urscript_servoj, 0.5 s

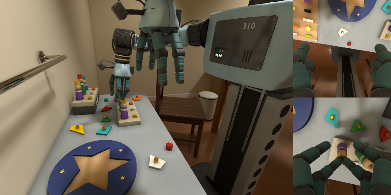R joints 71 56 -72 115 73 -89 140, 467 -209 139, 17 2 -99, 11 -99 0, 39, tips 19 -28 131, 19 28 131, -19 8 132, -19 -8 132. L joints 107 27 -86 97 -73 99 -18, 432 59 296, 0 0 -100, 0 -100 0, 112, tips 19 66 131, 19 -66 131, -19 -66 131, -19 66 131. Torso joints 623. Base. Camera 580 350 368, -37 -84 -39, -92 39 2
servoj([1.2331, 0.9821, -1.2633, 1.9998, 1.2823, -1.5598, 2.4411]) # right
rq_move(165) # right
set_thumb([0.019, -0.028, 0.131]) # right
set_index([0.019, 0.028, 0.131]) # right
set_middle([-0.019, 0.008, 0.132]) # right
set_ring([-0.019, -0.008, 0.132]) # right
servoj([1.8722, 0.4706, -1.5046, 1.7013, -1.2746, 1.7336, -0.3064]) # left
rq_move(0) # left
set_thumb([0.019, 0.066, 0.131]) # left
set_index([0.019, -0.066, 0.131]) # left
set_middle([-0.019, -0.066, 0.131]) # left
set_ring([-0.019, 0.066, 0.131]) # left
set_torso([0.623])
set_base([0.000, 0.000, 0.0000])

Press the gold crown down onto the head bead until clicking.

servoj([1.2366, 0.9894, -1.2545, 2.0157, 1.2843, -1.5656, 2.4488]) # right
set_index([0.019, 0.027, 0.131]) # right
set_middle([-0.019, 0.008, 0.130]) # right
set_ring([-0.019, -0.009, 0.130]) # right
servoj([1.8753, 0.4721, -1.5022, 1.7059, -1.2721, 1.7352, -0.3025]) # left
